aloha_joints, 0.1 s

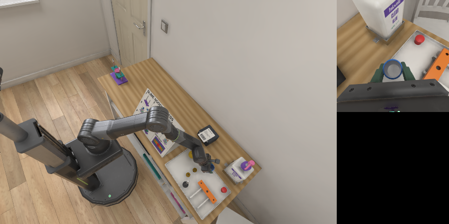R joints 42 65 62 -12 17 -164, 580 -572 838, 40 -44 -81, -74 -67 0, 44. Torso joints 462. Base. Camera 73 -548 1928, 42 38 -83, 78 -61 11
[0.733, 1.143, 1.075, -0.208, 0.296, -2.858, 0.40, 0.462, 0.000, 0.000, 0.000]

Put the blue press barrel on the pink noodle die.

[0.732, 1.110, 1.074, -0.188, 0.331, -2.879, 0.32, 0.462, 0.000, 0.000, 0.000]
